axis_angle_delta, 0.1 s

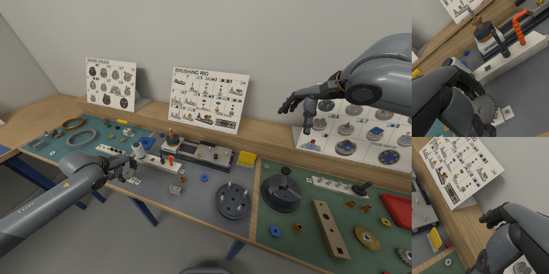R 509 -291 1209, -1 0 -100, 99 17 -1, 96, tips 17 -13 122, 29 106 123, 6 107 125, -18 107 121. L 489 353 928, 1 0 -100, -98 21 -1, 54, tips 17 -10 124, 27 -80 125, 6 -82 124, -13 -42 57. Base. Head 0 42. Camera 134 0 1468, 74 0 -67, 0 -100 0

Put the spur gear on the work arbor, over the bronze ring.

right position: 0.0 0.0 0.0
left position: 0.8 -0.3 1.0; rotation: 0.00 0.00 -1.00 2.0; gripper: 3.9; thumb: 0.1 -1.8 -0.2; index: -0.1 0.9 -0.1; middle: 0.0 1.0 -0.2; ring: 0.0 0.1 0.1
head: 0.1 0.0
